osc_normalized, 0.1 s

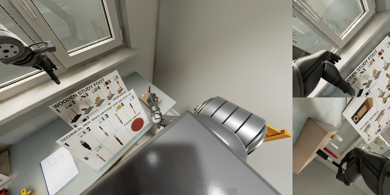R 421 -351 111, 45 -89 -2, 89 45 6, 0, tips 14 31 90, 16 46 92, 5 38 54, -9 36 94, -17 32 46. L 563 76 442, 0 0 -100, -100 0 0, 81, tips 13 10 103, 18 -89 104, 3 -90 105, -11 -90 102, -24 -88 86. Base. Head -36 55. Camera 110 -42 711, 46 -34 -82, -59 -81 0

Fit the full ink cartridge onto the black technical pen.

[-0.001, -0.001, -0.006, 0.000, 0.000, 0.000, 0.99, 0.000, 0.000, 0.000, 0.000, 0.000, 0.000, 0.000, 0.000, 0.000, 0.000, -0.006, -0.006, 0.000, 0.000, 0.000, 0.000, 0.000, 0.000, 0.000, 0.000, 0.000, -1.00, 0.000, 0.000, 0.000, 0.000, 0.000, 0.000, 0.000, 0.000, 0.000, 0.000, 0.000, 0.000, 0.000, 0.000, 0.000, 0.000, 0.000, 0.000, 0.000, 0.000]
